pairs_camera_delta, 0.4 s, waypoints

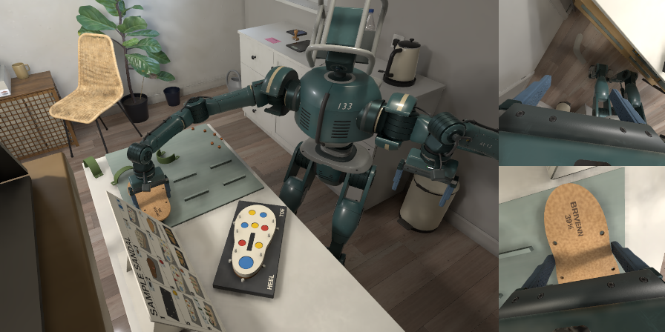R -348 122 1159, 1 78 63, -86 33 -39, 105. L 464 74 881, 2 78 63, -83 -33 44, 110. Base. Camera 876, -2 -77 -63

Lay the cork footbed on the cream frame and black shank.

R: position x=+73 y=-30 z=-27 rotation rx=+0.1 ry=+5.9 rz=+4.4 grip=-19 | L: position x=+0 y=+0 z=+0 | base forward=+0 left=+0 turn_left=+0.0
